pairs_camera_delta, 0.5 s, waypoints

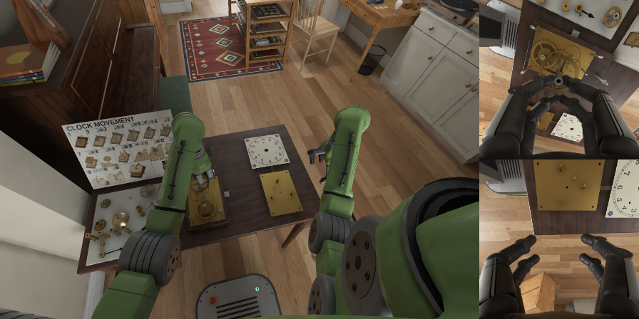R 303 39 767, 0 57 82, -22 -80 55, 69, tips 18 -43 147, 18 42 147, -18 42 147, -18 -42 146. L -133 64 749, 1 57 82, -54 -69 49, 6, tips 18 10 147, 18 -12 147, -18 -4 146, -18 6 146. Base. Camera 862, 0 -57 -82

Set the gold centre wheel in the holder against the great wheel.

R: position x=+0 y=+0 z=+0 grip=+1 thumb thumb_x=+0 thumb_y=+0 thumb_z=+0 index index_x=+0 index_y=+0 index_z=+0 middle middle_x=+0 middle_y=+0 middle_z=+0 ring ring_x=+0 ring_y=+0 ring_z=+0 | L: position x=+0 y=+4 z=+4 rotation rx=+0.1 ry=+0.0 rz=+0.0 grip=-6 thumb thumb_x=+0 thumb_y=-14 thumb_z=-7 index index_x=+0 index_y=+21 index_z=-10 middle middle_x=+0 middle_y=+18 middle_z=-10 ring ring_x=+0 ring_y=-17 ring_z=-9 | base forward=+0 left=+0 turn_left=+0.0
